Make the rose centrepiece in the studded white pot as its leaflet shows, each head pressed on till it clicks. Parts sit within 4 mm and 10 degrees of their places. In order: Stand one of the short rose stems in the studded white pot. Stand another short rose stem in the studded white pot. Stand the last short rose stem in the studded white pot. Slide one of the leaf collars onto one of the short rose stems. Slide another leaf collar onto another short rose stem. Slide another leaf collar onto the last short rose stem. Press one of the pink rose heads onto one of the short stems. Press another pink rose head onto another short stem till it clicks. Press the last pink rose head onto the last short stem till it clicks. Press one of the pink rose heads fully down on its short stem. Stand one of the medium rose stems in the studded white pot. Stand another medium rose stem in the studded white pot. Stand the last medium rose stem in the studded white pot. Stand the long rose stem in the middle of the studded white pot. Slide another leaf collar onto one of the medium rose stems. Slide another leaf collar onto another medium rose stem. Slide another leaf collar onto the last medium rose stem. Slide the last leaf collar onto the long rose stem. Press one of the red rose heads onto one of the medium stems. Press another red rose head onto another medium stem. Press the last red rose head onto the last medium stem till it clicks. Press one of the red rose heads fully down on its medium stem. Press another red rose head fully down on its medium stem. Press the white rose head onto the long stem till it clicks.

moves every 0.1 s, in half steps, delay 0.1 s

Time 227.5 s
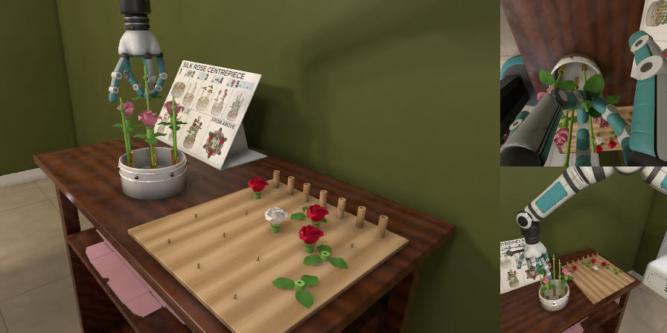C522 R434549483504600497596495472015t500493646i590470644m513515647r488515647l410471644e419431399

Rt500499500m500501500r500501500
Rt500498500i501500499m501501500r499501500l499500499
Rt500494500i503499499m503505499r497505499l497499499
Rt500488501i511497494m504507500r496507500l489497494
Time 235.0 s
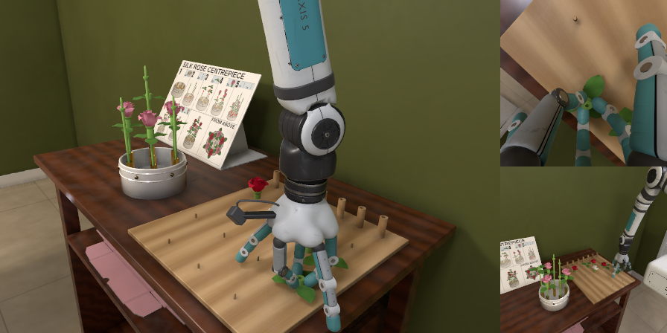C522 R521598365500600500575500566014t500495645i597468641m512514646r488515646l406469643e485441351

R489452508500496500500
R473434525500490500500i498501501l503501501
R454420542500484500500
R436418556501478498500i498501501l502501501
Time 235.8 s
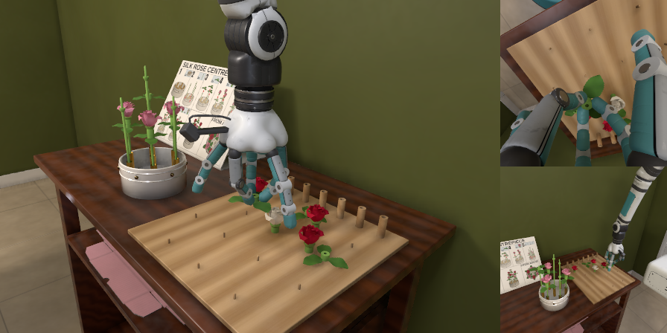C522 R498568387501600501554498584013t500495645i592471644m512514646r488515646l411471645e462413360

R414446579502470501500
R414446579502470501500
R414446579502470501500
R414446579502470501500
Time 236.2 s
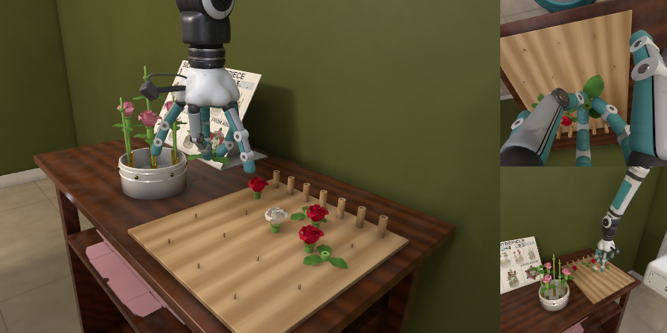C522 R478556405501600502533498594013t500495645i591470645m512514646r488515646l411471645e445404365

R414446579502470501500
R414446579502470501500
R414446579502470501500
R414448579502470501500
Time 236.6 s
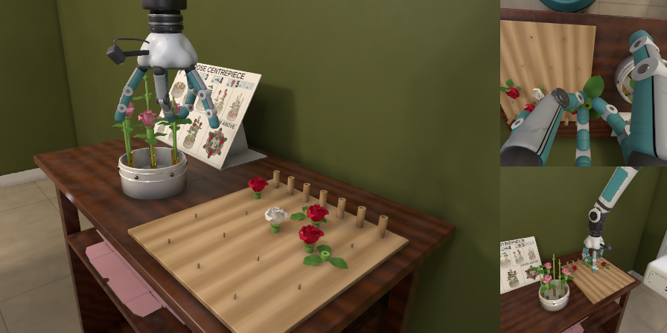C522 R459544423501600503510497599013t500495645i591470645m512514646r488515646l411471645e431399367

R413450581502470501500
R411456582502468501500
R412464580503468499500
R419486575503472499500
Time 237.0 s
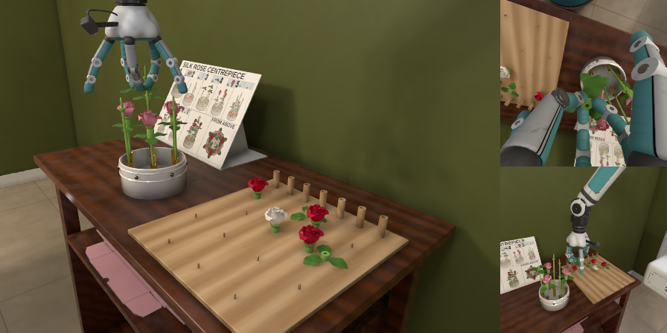C522 R442535439501600504489497599013t500495645i591470645m512514646r488515646l411471645e423398369

R429508566502476501500
R456526541502484501500
R483532517502492501500
R496520503t500504498m494494496
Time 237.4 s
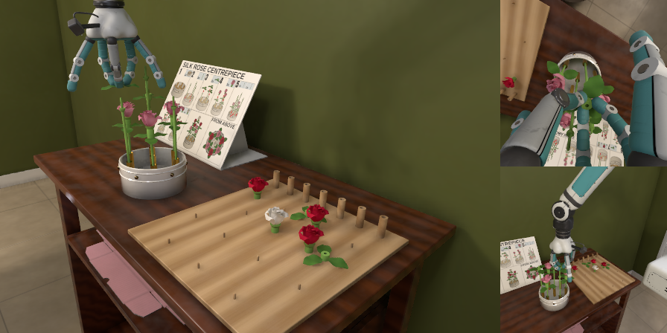C522 R429540451501600504474496596013t500495645i591470645m512514646r488515646l411471645e417404378

hold
hold
hold
hold
R502498496
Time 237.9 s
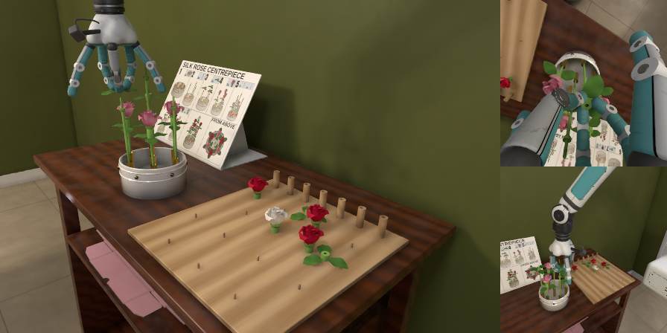C522 R429540452501600505474496596013t500494645i591470645m512514646r488515646l411471645e417404378

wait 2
R500498496
Rr505497498
hold
R499504497500504500500
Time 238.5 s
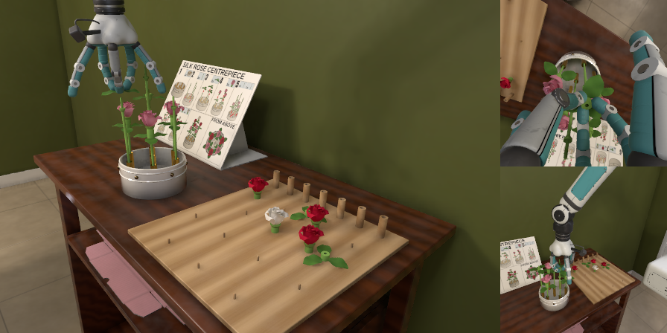C522 R429540451501600505474496596013t500494645i591470645m512514646r488515646l411471645e417404378

R497516496500510500500
R497524496500510500500
R499524497
R501524498
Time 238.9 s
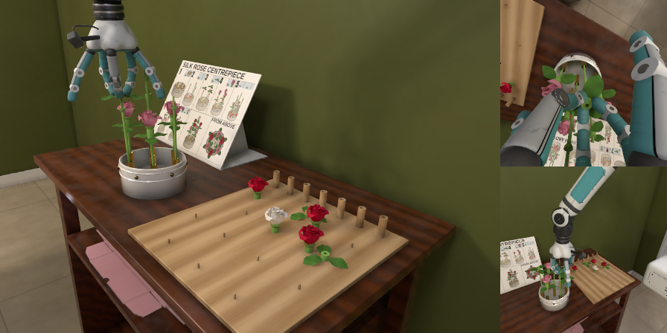C522 R429544451501600505479496598013t500494645i591470645m512514646r488515646l411471645e417406380

R502526496
R502520496
hold
hold
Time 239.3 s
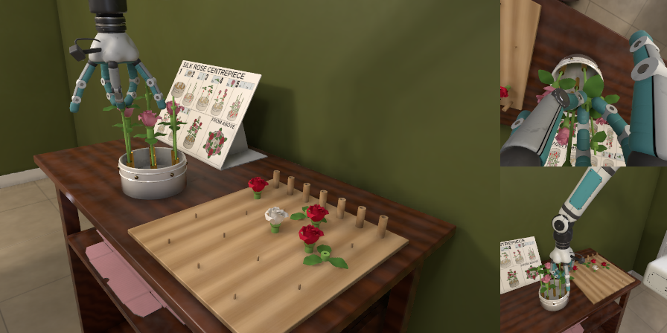C522 R429549451501600504479496598013t500494645i591470645m512514646r488515646l411471645e418409383

hold
R499498497t499503498m495496497r503497498
Rt500501499m498499499r501499499
R499496497t500499500m500501500r500501500
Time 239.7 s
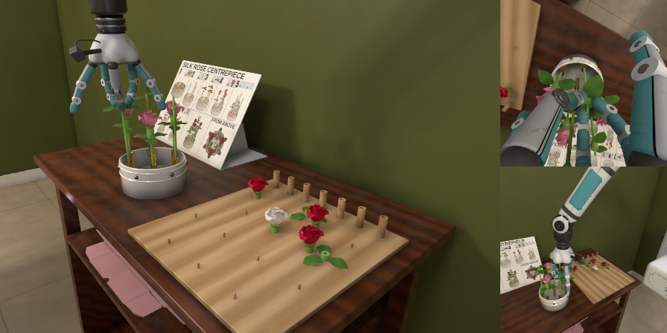C522 R429549451501600505479496598014t500494645i591470645m512514646r488515646l411471645e418409383

Rr500501500
Rt500499500m500501500r500501500
Rt500499500m501501500r499501500
Rt500497500m502502500r498503500
Rt500491500i507498496m504506499r496506500l492497496
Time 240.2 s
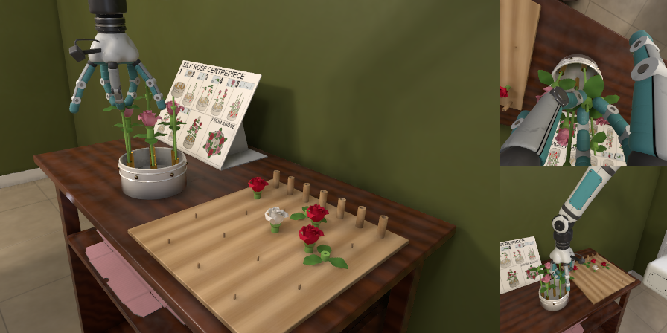C522 R429549451501600505479496598017t500492645i591470645m513516647r487517646l411471645e418409383

Rt500489501i513496492m501503500r498504500l485495492
R501492498t500491501i513496492m500502500l485495491
R499480497t500492501i512496491m501504501r498504501l489497492
R500468496t500491500i510497492m503506500r496506500
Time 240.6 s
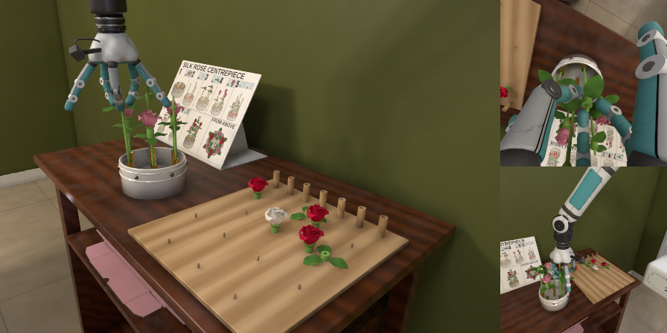C522 R429548451501600505479496598031t500481646i603467638m515520646r484521646l397466637e417408382

R500458496t500493500i508497493m503505500r497504500l495498495
R499444497m501502500r499502500l495498496
R499432497m500499500r501499500
R516426494500494500500m499498500l495499496
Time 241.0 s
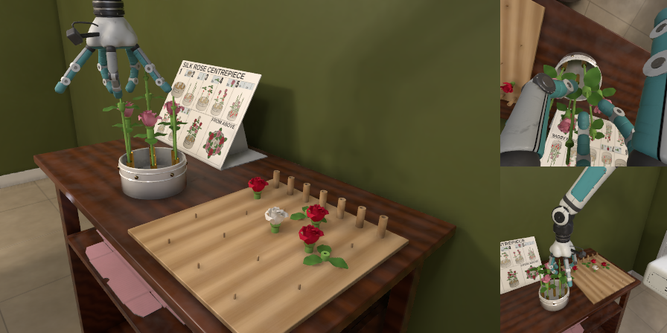C522 R429538451501600505479496598043t500473646i611464630m518524646r481526646l395466636e416402376

R544424487500482500500i501500499m498498500r502498500l496499496
R573458481498470499500r502498500l496499496
R596510479498460499500m499499500r502498500
R608548478496454498500l495498495
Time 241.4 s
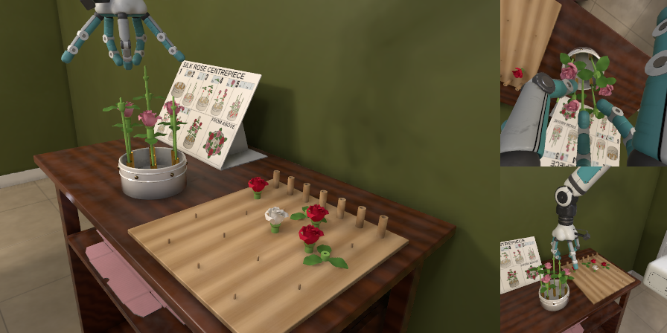C522 R438526449501600505466496594040t500473646i612463629m516522646r483524646l392465634e419398370

R609558476497452496500
R609558474499452497500
R610558472499452497500
R608558473499452497500l498499498
